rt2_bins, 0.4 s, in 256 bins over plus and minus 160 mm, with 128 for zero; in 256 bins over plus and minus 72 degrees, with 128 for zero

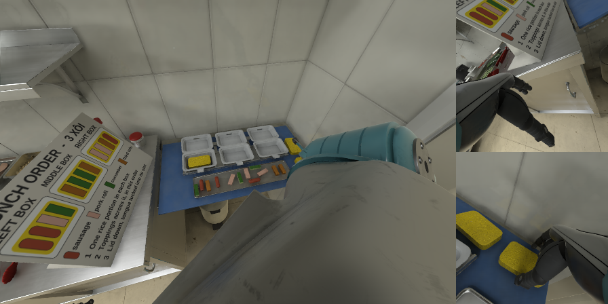R 93 -627 41, 22 -14 -97, -54 -84 0, 46, tips 15 5 125, 15 89 125, 6 44 74. L 281 237 41, 0 0 -100, -100 0 0, 96, tips 15 12 123, 21 -106 124, 4 -106 125. Base. Head -48 49. Camera 86 -57 628, 44 -48 -76, -74 -67 0

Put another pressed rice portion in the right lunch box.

0 128 128 121 128 128 128 144 128 131 128 128 125 128 128 128 128 128 128 128 128 128 128 0 128 128 128 128 128 128 128 128 128 128 128 128 128 128
